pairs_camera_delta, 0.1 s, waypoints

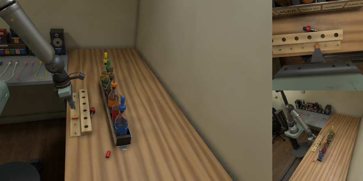R -300 72 902, 13 80 58, 27 53 -80, 0. Base. Camera 655, 9 -84 -53

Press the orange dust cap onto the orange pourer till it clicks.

position x=+6 y=+28 z=+21 rotation rx=-0.2 ry=-0.3 rz=+0.0 | base forward=+0 left=+0 turn_left=+0.0
